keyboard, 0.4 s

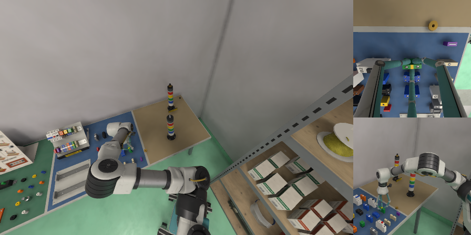R -371 906 372, 0 100 -1, -8 -1 -100, 13, tips 0 -12 198, 9 2 198, -16 9 200. Base. Head -74 53. Camera 948, 0 80 60, 100 0 0

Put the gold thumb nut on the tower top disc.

> z7 thumb 0 -4 0 index 4 2 -1 middle -5 2 0
